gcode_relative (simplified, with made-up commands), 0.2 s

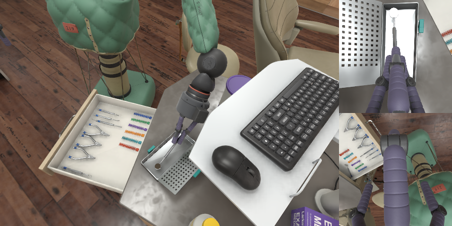R 532 11 972, 0 0 -100, 0 -100 0, 102. L 576 548 770, 56 -19 -80, -9 -98 17, 9. Camera 841 575 1290, -56 -12 -82, -25 97 3

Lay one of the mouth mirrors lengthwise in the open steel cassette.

T1 G91 G1 X-0.1 Y-0.3 Z0.1
T2 G91 G1 X0.9 Y1.8 Z-11.4 A0.0 B0.0 C0.0 S0.0
